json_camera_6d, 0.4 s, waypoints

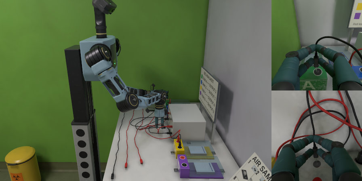R 160 238 1406, 5 94 34, 12 -35 93, 0, tips 19 -11 129, 19 -2 129, -19 7 130, -19 -15 130. L 256 33 1743, 100 3 -4, -4 36 -93, 0, tips 19 2 130, 19 -7 131, -19 -12 130, -19 10 131. Base. Camera 763, -2 -94 -34
{"right": {"position": [0.160, 0.238, 1.406], "rotation": [-0.991, 0.004, 0.131, 0.121, -0.348, 0.929], "gripper": 0.000, "thumb": [0.019, -0.011, 0.129], "index": [0.019, -0.002, 0.129], "middle": [-0.019, 0.007, 0.130], "ring": [-0.019, -0.015, 0.130]}, "left": {"position": [0.256, 0.033, 1.743], "rotation": [0.015, -0.932, -0.362, -0.044, 0.361, -0.931], "gripper": 0.000, "thumb": [0.019, 0.002, 0.130], "index": [0.019, -0.007, 0.131], "middle": [-0.019, -0.012, 0.130], "ring": [-0.019, 0.010, 0.131]}, "base": [0.000, 0.000, 0.000]}

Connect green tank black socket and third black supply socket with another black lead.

{"right": {"position": [0.162, 0.242, 1.407], "rotation": [-0.991, 0.008, 0.134, 0.123, -0.351, 0.928], "gripper": 0.001, "thumb": [0.018, 0.017, 0.112], "index": [0.019, -0.038, 0.091], "middle": [-0.019, -0.034, 0.092], "ring": [-0.019, 0.028, 0.096]}, "left": {"position": [0.261, 0.036, 1.744], "rotation": [0.017, -0.935, -0.354, -0.037, 0.353, -0.935], "gripper": 0.000, "thumb": [0.019, -0.028, 0.106], "index": [0.019, 0.037, 0.090], "middle": [-0.019, 0.032, 0.093], "ring": [-0.019, -0.035, 0.092]}, "base": [0.000, 0.000, 0.000]}
